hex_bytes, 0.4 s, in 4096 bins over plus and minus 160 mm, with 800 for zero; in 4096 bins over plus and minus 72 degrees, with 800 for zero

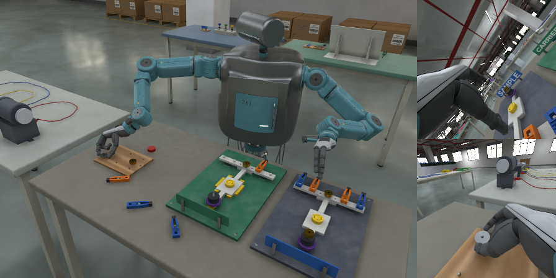R -421 723 1084, -26 71 -66, -93 0 37, 21, tips 15 22 124, 15 73 125, 6 43 75. L 383 617 832, -13 71 -69, 39 68 62, 96, tips 15 12 123, 21 -106 124, 4 -106 125. Base. Camera 748, 1 51 86, 100 -2 0

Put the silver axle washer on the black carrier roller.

800800800800800800DC480182C8018027D9801800800800800800800800800800000800800800800800800800800800800800800
